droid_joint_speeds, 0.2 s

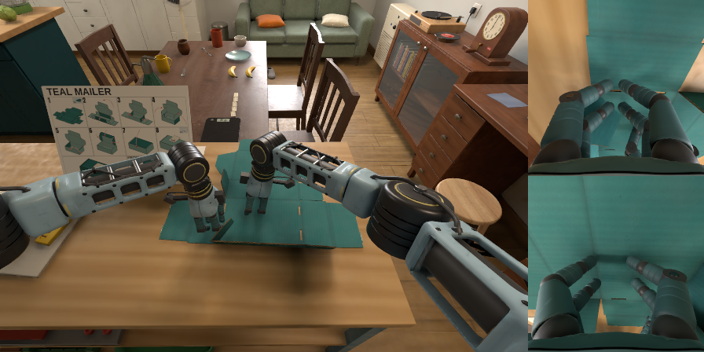R joints 70 0 -83 47 77 -72 -134, 558 31 19, 3 19 -98, -100 2 -2, 38, tips 19 -33 130, 19 21 128, -19 31 131, -19 -31 130. L joints 72 39 -88 94 78 -77 -124, 480 134 40, 0 -9 -100, 100 1 0, 6, tips 19 11 131, 19 -11 131, -19 -10 131, -19 11 131. Torso joints 735. Base. Head 0 47. Camera 130 1 596, 68 0 -73, 0 -100 0

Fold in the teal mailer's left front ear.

[0.00, 0.00, 0.00, 0.00, 0.00, 0.00, 0.00, 0.60, 0.000, 0.000, 0.000, 0.000, 0.000, 0.000, 0.000, 0.000, 0.000, 0.000, 0.000, 0.000, -0.03, -0.37, -0.12, 0.07, -0.21, -0.14, 0.51, 0.94, 0.000, 0.000, 0.000, 0.000, 0.000, 0.000, 0.000, 0.000, 0.000, 0.000, 0.000, 0.000, 0.000, 0.000, 0.000, 0.00, 0.00, 0.00]
